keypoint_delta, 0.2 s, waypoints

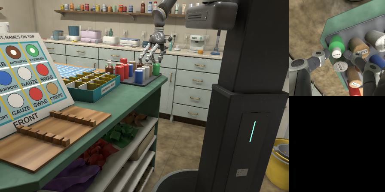R 92 201 1331, 0 100 0, -70 0 -72, 32, tips 0 -29 176, 30 125 156, 0 26 178, -30 125 157. Base. Camera 1109, 2 33 95, 100 -5 0

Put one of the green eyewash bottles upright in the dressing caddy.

R500500500497500497503500503t500503500i500500500m500497500r500500499 B500500500
